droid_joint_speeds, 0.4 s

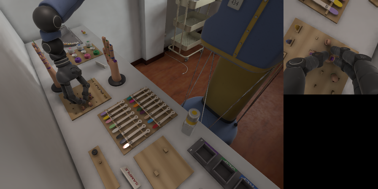R joints 98 41 -110 84 -60 23 107, 880 -225 826, -1 38 -93, 86 47 18, 5, tips 0 -15 176, 15 8 177, -15 16 178. Torso joints 615. Base. Camera 853 332 1365, -32 -58 -75, -85 53 -5

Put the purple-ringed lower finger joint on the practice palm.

[0.01, 0.00, 0.01, 0.00, -0.02, 0.01, 0.00, 1.00, 0.000, 0.000, 0.000, 0.000, 0.000, 0.000, 0.000, -0.003, -0.002, 0.000, 0.000, 0.000, 0.000]
